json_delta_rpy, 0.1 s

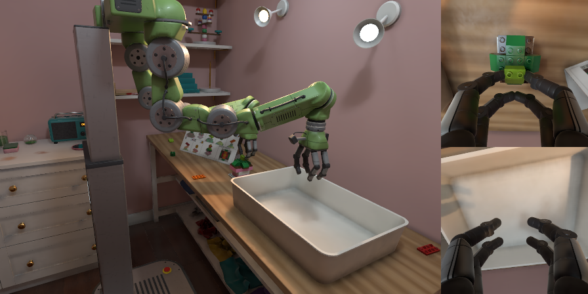R 482 -431 216, 0 0 -100, 14 99 0, 41, tips 18 -28 147, 18 29 147, -18 28 146, -18 -28 146. L 552 38 114, 0 0 -100, 2 100 0, 25, tips 18 20 146, 18 -21 146, -18 -4 141, -18 6 141. Base. Camera -176 -1011 562, 46 84 -31, 88 -47 3

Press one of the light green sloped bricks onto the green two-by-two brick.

{"left": {"position": {"x": 0.0, "y": 0.0, "z": -1.4}, "grip": 0.08}}
